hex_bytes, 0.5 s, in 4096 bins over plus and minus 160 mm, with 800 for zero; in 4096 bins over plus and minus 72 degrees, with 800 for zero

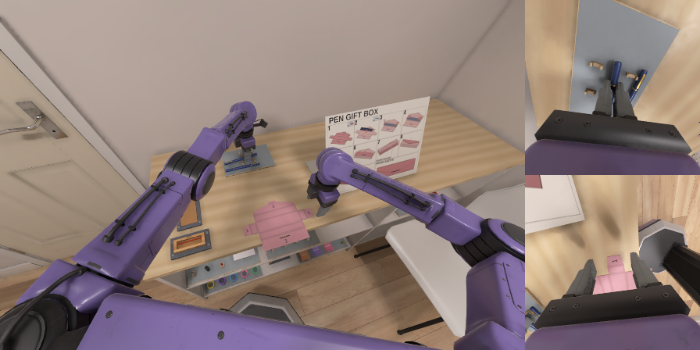R 185 581 325, 0 100 0, 30 0 -95, 62. L -68 600 573, 0 100 0, 41 0 -91, 10. Base. Head 8 52. Camera 1412, 0 79 62, 100 0 0

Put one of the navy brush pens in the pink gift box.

8008008008008008005727C3AF269B7FA805BCEEA3800800800800800
